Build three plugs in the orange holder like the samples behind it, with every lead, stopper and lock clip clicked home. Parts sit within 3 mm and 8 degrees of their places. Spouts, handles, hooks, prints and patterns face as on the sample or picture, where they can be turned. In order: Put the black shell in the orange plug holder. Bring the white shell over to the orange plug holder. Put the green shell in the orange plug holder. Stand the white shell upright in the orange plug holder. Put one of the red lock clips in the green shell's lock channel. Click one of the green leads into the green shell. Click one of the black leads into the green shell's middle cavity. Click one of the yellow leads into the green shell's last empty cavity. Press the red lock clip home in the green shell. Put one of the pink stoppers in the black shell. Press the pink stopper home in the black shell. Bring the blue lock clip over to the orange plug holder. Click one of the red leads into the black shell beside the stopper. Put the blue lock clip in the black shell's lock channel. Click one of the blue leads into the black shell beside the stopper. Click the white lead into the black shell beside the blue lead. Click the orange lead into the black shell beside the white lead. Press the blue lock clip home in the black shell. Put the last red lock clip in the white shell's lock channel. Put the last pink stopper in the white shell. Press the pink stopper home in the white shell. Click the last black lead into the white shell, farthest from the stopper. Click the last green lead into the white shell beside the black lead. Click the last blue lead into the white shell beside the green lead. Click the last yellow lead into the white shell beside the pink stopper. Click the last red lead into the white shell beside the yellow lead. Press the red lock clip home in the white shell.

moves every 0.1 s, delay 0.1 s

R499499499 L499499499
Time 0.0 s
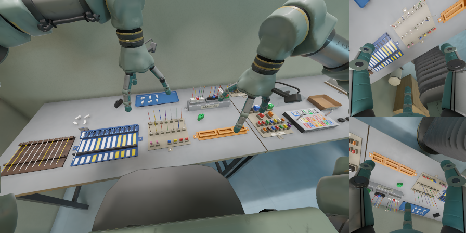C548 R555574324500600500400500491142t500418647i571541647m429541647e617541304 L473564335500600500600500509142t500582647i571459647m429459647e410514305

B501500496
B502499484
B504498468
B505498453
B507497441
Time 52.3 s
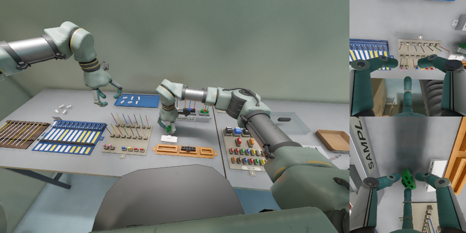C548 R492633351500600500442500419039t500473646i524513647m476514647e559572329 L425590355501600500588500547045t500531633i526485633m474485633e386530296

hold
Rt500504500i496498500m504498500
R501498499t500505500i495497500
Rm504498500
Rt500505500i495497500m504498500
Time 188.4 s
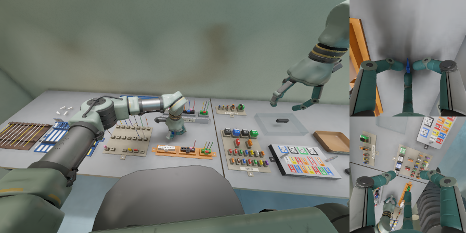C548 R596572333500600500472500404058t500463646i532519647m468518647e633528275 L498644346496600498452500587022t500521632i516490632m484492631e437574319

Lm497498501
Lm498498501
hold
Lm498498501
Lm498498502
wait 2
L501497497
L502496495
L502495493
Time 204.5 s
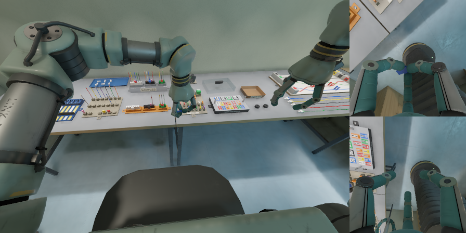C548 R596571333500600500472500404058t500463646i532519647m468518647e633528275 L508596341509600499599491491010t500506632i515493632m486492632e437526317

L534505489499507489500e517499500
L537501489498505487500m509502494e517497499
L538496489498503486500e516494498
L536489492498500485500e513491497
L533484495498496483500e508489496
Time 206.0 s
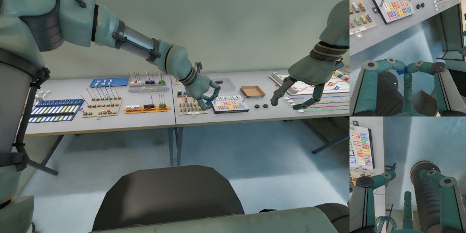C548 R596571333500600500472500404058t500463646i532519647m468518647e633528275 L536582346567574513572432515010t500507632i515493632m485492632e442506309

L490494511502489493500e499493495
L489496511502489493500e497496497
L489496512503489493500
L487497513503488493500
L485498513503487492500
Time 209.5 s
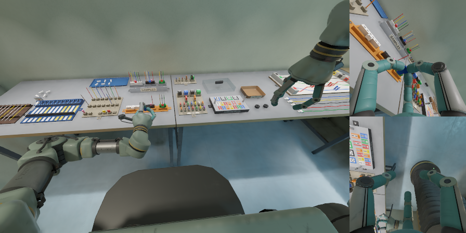C548 R597571333500600500472500404058t500463646i532519647m468518647e633528275 L460610366492507599499400507010t500507632i515492632m485492632e396595294

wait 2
L499502504
L498507511
L497515522501500500500
L497522532
L496527540501499501500
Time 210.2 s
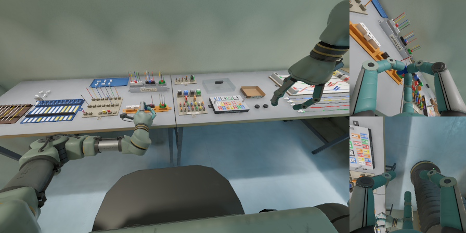C548 R597571333500600500472500404058t500463646i532519647m468518647e633528276 L459613371492507599499400507010t500507632i515492632m485492632e396595295

L496527544e520495516
L496524541
L496517535
L497511525
L497506516
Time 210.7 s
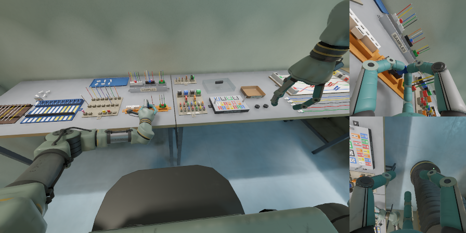C548 R597571333500600500472500404058t500463646i532519647m468518647e633528275 L458625389491506599500400506010t500507632i515492632m485492632e404594301

L498502507
hold
hold
hold
L500501499502500500500
L500503499503499499500
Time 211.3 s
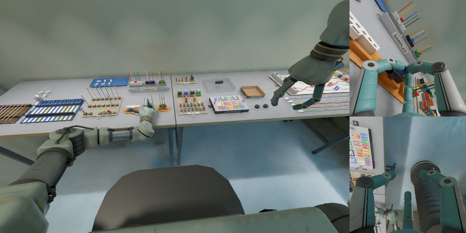C548 R597571333500600500472500404058t500463646i532519647m468518647e633528275 L457626393491506599500400506010t500507632i515492632m485492632e406593302

L500505499
L500504499
L499506499
L499507498i491501495
L499505499
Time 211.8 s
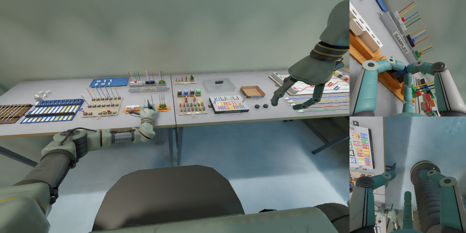C548 R597571333500600500472500404058t500463646i532519647m468518647e633528275 L457629393490504599499400504010t500507632i515492632m485492632e408596302

L500502499i490501495
hold
hold
Lm510502494
Li493501496m507501496
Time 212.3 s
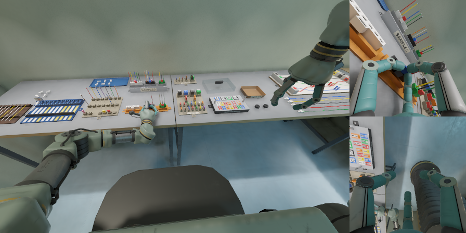C548 R597571333500600500472500404058t500463646i532519647m468518647e633528275 L457630393490504599499400504010t500507632i515492632m485492632e409597302

Li497500499m503500499
Lt500501500i501500500m499500500
Lt500503500i502499500m498499500
Lt500504500i503498500m497498500
L499498499t500505500i504497500m496497500
Lt500511500i505496500m495497500
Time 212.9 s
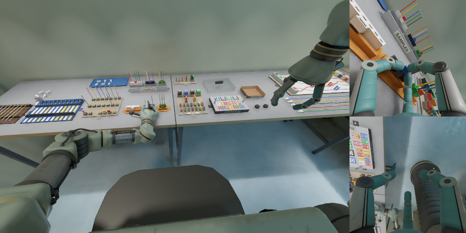C548 R597571333500600500472500404058t500463646i532519647m468518647e633528275 L457630393491504599499400504014t500509632i516492632m484491632e409597302

Lt500510500i502498500m498498500
Li499500500m501500500
hold
L499498498m501501500
L500498493
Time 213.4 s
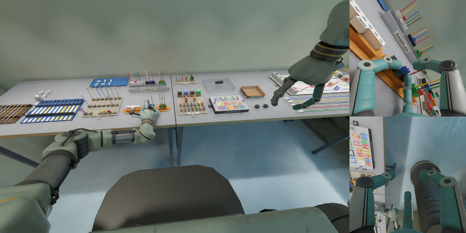C548 R597571333500600500472500404058t500463646i532519647m468518647e633528275 L457630393490504599499400504026t500520632i519490632m482489632e408597302

L500497486
L501495479
L501491474e490501494
L501483469
L502473467
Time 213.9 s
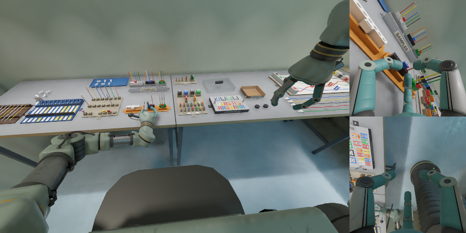C548 R597571333500600500472500404058t500463646i532519647m468518647e633528275 L458629386490504599499400504025t500521632i518490632m482490632e405598299

L502465464
L503460464
L502462467
L501467472
L501477480e495497498
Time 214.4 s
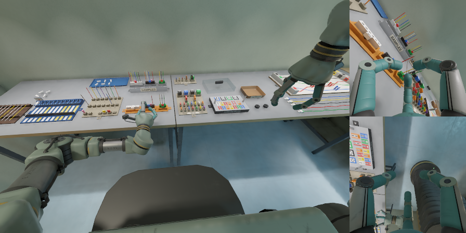C548 R597571333500600500472500404058t500463646i532519647m468518647e633528275 L459614371491504599499400504025t500521632i518490632m482490632e398597295

L500484487
L500491493
hold
hold
L499499499
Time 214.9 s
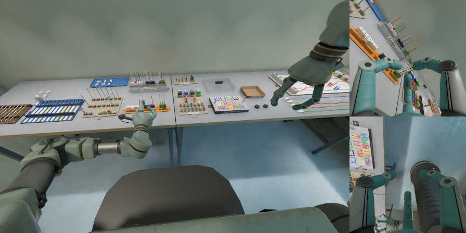C548 R597571333500600500472500404058t500463646i532519647m468518647e633528275 L460608365490504599499400504025t500521632i518490632m482490632e397597294

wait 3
L500498500501501499500
L501496501501502497500
L501494502502502495500
L502492503502503494500
L503491504502504492500
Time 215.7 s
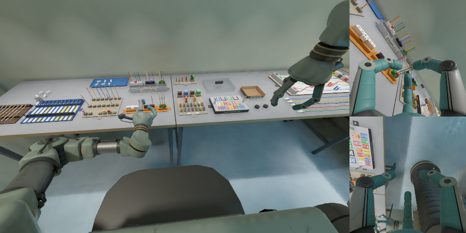C548 R597571333500600500472500404058t500463646i532519647m468518647e633528275 L460607366493502600495400502025t500521632i518490632m482490632e396596294

L504489505502506491500
L505487506503507489500
L506484507504507488500
L507483507504508487500e494494500
L508480506504510486500e493493499
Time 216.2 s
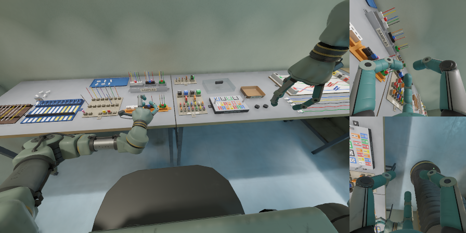C548 R597571333500600500472500404058t500463646i532519647m468518647e633528275 L463601369502498600479402499025t500521632i518490632m482490632e394593295

L510478506504512485500e492491499
L511476505504513485500e492488500
L512475505503514485500e491488500
L512473503503516484500
L514471501502517484500
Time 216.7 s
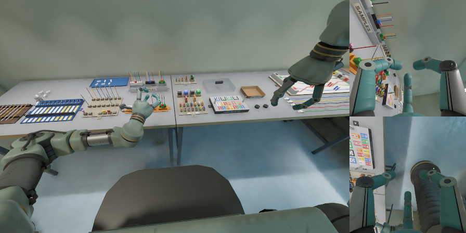C548 R597571333500600500472500404058t500463646i532519647m468518647e633528275 L469591372520490597456410500025t500521632i518490632m482490632e391589294

L514470499502519485500
L515470496501520487500
L516470493500521488500
L516471490499522489500
L517472487498524490500
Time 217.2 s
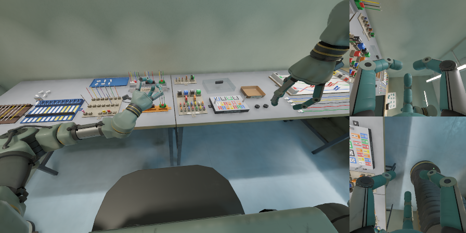C548 R597571333500600500472500404058t500463646i532519647m468518647e633528275 L477577371545482587440422515025t500521632i518490632m482490632e386582293

L516475485496524493500e488482496
L515478481494525495500e489478497
L513482479492525497500
L512487476489524500500
L509491475487523503500e490481495
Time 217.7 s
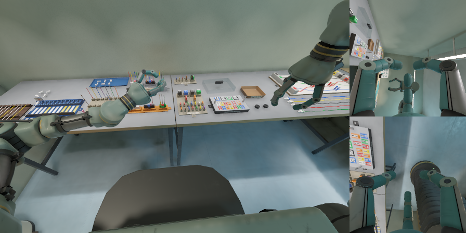C548 R597571333500600500472500404058t500463646i532519647m468518647e633528275 L485568363573483566444430544025t500521632i518490632m482490632e380574291

L507495473485522505500e490479495
L503501473483520508500
L499505473481518511500e490481493
L493508474480515513500e490482492
L488512475478511515500e491482492
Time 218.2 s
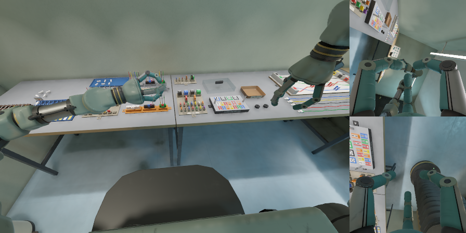C548 R597571333500600500472500404058t500463646i532519647m468518647e634528275 L488569351591506541470442576025t500521632i518490632m482490632e375564289

L482515477477508517500e493482493
L477516478476504519500e494482493
L471515481476501520500e492482491
L466515482476497521500e492483491
L461514485476493521500e493484491
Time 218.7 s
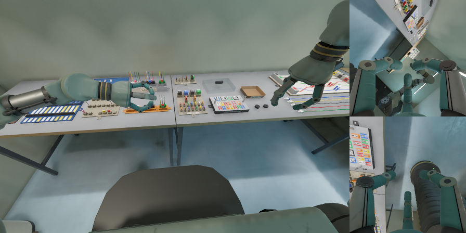C548 R597571333500600500472500404058t500463646i532519647m468518647e634528275 L478577341587543525489468594025t500521632i518490632m482490632e371555284

L458513486476489521500e493484490
L455510487477486521500e494482490
L452508487478483521500e494485490
L451503487480480520500e495485490
L451500487481478519500e495485490
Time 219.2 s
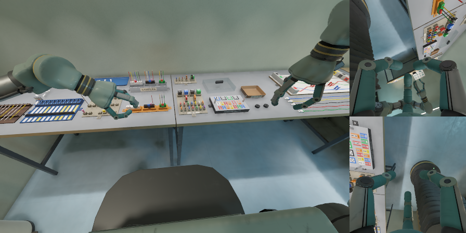C548 R597571333500600500472500404058t500463646i532519647m468518647e634528275 L457583335563575518474499596025t500521632i518490632m482490632e368547279

L451499486482476517500e496486490
L452495486483475516500e496487490
L454493485485474515500e497488491
L457491484486474514500e497491492
L460490484488473513500e497492492
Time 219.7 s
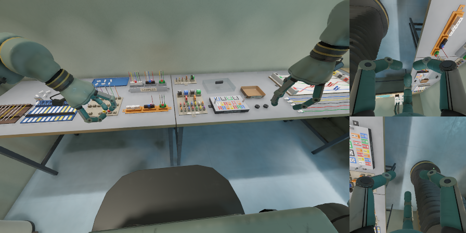C548 R597571333500600500472500404058t500463646i532519647m468518647e634528275 L434583329535593515437511577025t500521632i518490632m482490632e365542273

L463489483489473512500e498492493
L467488483490474511500e498491493
L470487483491475509500e498492493
L473487483492476508500e498493493
L476488483493477507500e498496494
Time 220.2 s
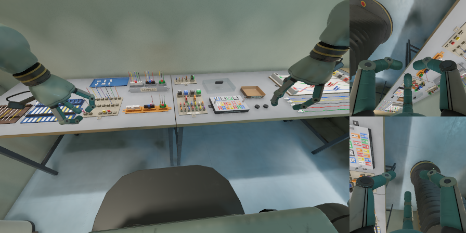C548 R597571333500600500472500404058t500463646i532519647m468518647e634528276 L418578322514599509410509543025t500521632i518490632m482490632e363538268

L480489484494478506500
L483489485495480505500
L485490487496482504500
L488491488496485503500
L490492489497487503500
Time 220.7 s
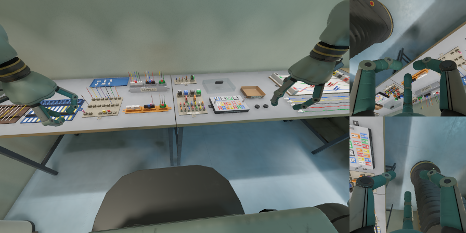C548 R597571333500600500472500404058t500463646i532519647m468518647e634528276 L409573315504600503401503511025t500521632i518490632m482490632e362536264

L492494491498489503500
L494495492498491502500
L496496494499494501500e500502501
L497497496499496501500
hold
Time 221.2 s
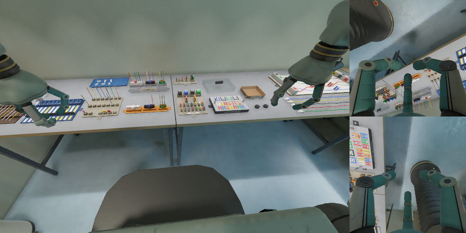C548 R597571333500600500472500404058t500463646i532519647m468518647e634528276 L406571312500600500400500495025t500521632i518490632m482490632e361535262

hold
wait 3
L501499499
hold
hold
hold
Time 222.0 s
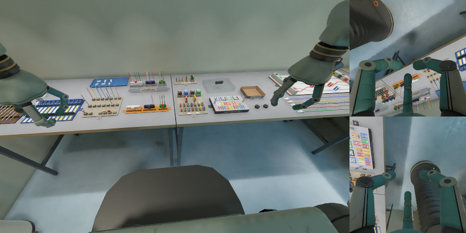C548 R597571333500600500472500404058t500463646i532519647m468518647e634528276 L406571312500600500400500495025t500521632i518490632m482490632e361535263

hold
B504501501
B511504503
B519507505
L498501503 B527510507
B535513510
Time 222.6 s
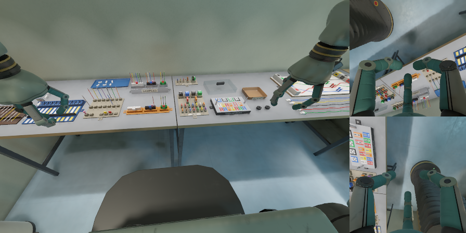C548 R597571334500600500472500404058t500463646i532519647m468518647e633528278 L405571313499600500400499495025t500521632i518490632m482490632e361535264

B542516512
B547518513
B551519514
B554520515
B556521515
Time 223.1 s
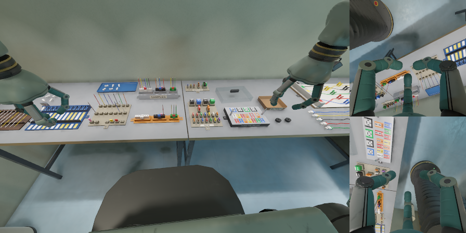C548 R597571334500600500472500404058t500463646i532519647m468518647e633528276 L406571312499600500400499495025t500521632i518490632m482490632e361535263

B556522515
B555521515
B553520515
L500498497 B550519514
B546518512
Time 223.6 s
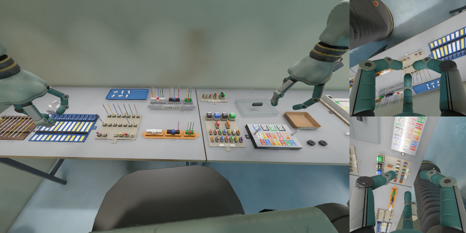C548 R597571333500600500472500404058t500463646i532519647m468518647e634528275 L406571312500600500400500495025t500521632i518490632m482490632e362535262

B540515511
B533512509
B526509507
B518507505
B510504503
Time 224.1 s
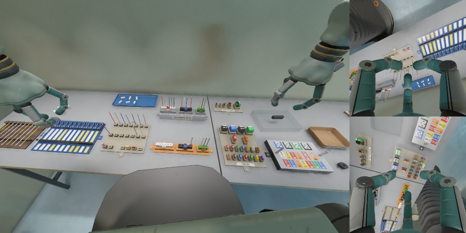C548 R597571333501600500472500404058t500463646i532519647m468518647e635528274 L406571311500600500400500495025t500521632i518490632m482490632e362535261

hold
hold
hold
hold
hold
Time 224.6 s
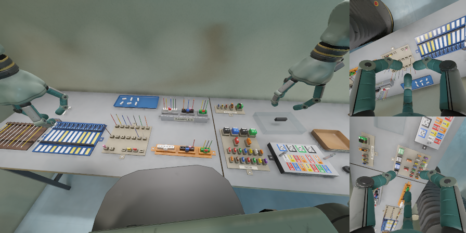C548 R597571333500600500472500404058t500463646i532519647m468518647e634528276 L406571312500600500400500495025t500521632i518490632m482490632e361535263

hold
hold
hold
hold
L505503501500501500500t500496500i496502500m504502500
